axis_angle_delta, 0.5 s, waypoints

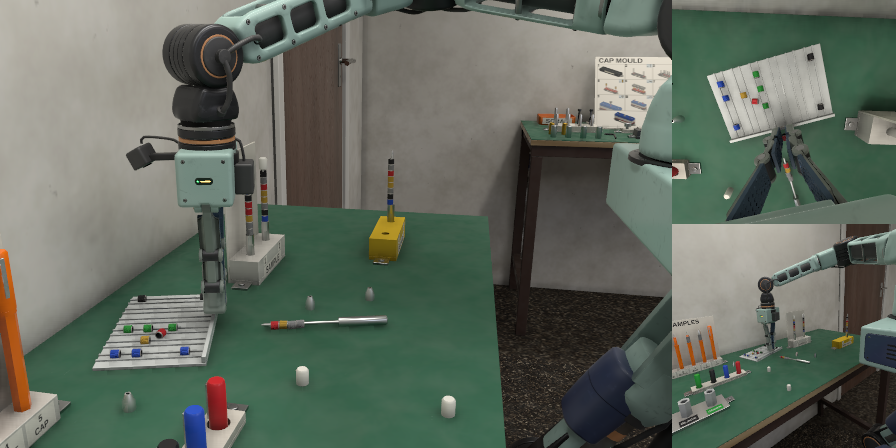R 571 63 42, 2 -1 -100, 27 -96 1, 8. Base. Camera 298 717 340, 18 -94 -29, -98 -18 0

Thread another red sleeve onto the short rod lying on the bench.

position: -3.4 0.6 -1.5; rotation: 0.22 0.97 -0.04 0.7; gripper: 0.4
base: 0.0 0.0 0.0
